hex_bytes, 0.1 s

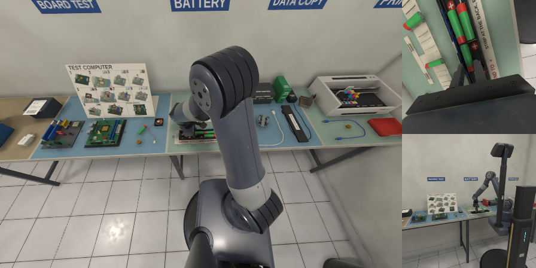R -35 637 415, 22 95 23, -1 24 -97, 24. Base. Head 5 58. Camera 1480, 0 85 53, 100 0 0

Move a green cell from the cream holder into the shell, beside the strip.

8007FF8007F18067FBEBA800800800800800
